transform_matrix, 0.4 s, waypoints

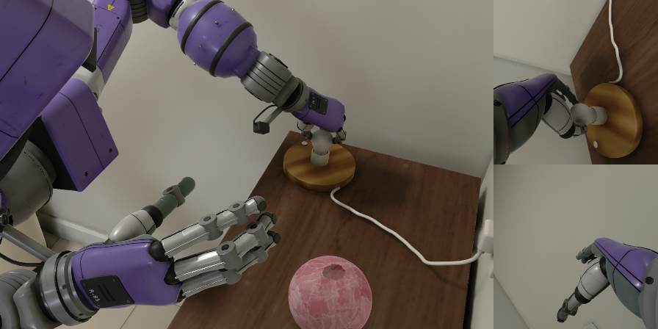R 465 15 401, 39 91 16, 82 -42 39, 96, tips 15 -12 123, 21 106 124, 4 106 125, -13 107 122. L 431 563 88, -9 51 -86, -98 -18 -1, 22, tips 16 -21 124, 19 -72 125, 7 -44 68, -10 -40 60. Camera 624 -293 730, -30 71 -64, 92 39 1
right matrix: -0.420 0.817 0.394 0.465 0.027 -0.423 0.906 0.015 0.907 0.391 0.156 0.401; gripper: 0.096; thumb: 0.015 -0.012 0.123; index: 0.021 0.106 0.124; middle: 0.004 0.106 0.125; ring: -0.013 0.107 0.122
left matrix: 0.160 -0.983 -0.090 0.431 -0.841 -0.184 0.509 0.563 -0.517 -0.006 -0.856 0.088; gripper: 0.022; thumb: 0.016 -0.021 0.124; index: 0.019 -0.072 0.125; middle: 0.007 -0.044 0.068; ring: -0.010 -0.040 0.060

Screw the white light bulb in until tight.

right matrix: -0.420 0.818 0.394 0.465 0.027 -0.422 0.906 0.015 0.907 0.391 0.155 0.401
left matrix: 0.153 -0.984 -0.092 0.430 -0.843 -0.178 0.507 0.562 -0.515 0.000 -0.857 0.077; gripper: 0.007; thumb: 0.018 -0.055 0.113; index: 0.020 -0.040 0.113; middle: 0.007 -0.044 0.063; ring: -0.010 -0.041 0.057
